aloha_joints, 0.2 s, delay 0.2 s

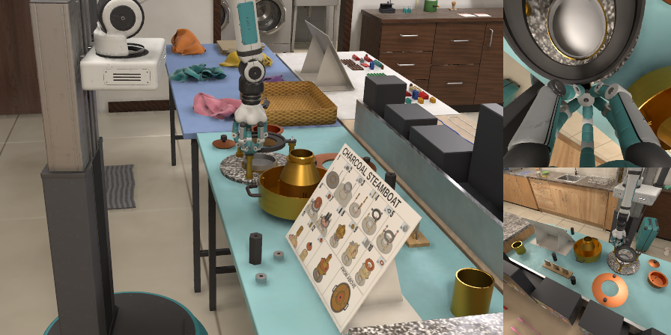R joints -15 46 126 3 9 99, 428 100 119, -1 1 -100, 5 -100 -1, 21, tips 0 -21 146, 17 -5 147, 11 13 147, -9 15 147, -19 -4 147. Torso joints 860. Base. Camera 325 -1761 847, 5 92 -39, 100 -5 2
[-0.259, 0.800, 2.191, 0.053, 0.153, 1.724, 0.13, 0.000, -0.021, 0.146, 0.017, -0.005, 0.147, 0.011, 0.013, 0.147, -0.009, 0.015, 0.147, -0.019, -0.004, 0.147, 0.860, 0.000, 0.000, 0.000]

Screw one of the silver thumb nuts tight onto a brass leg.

[-0.264, 0.802, 2.197, 0.031, 0.145, 2.615, 0.04, 0.000, -0.015, 0.143, 0.003, -0.001, 0.139, 0.002, 0.004, 0.140, -0.002, 0.003, 0.140, -0.005, -0.003, 0.140, 0.860, 0.000, 0.000, 0.000]
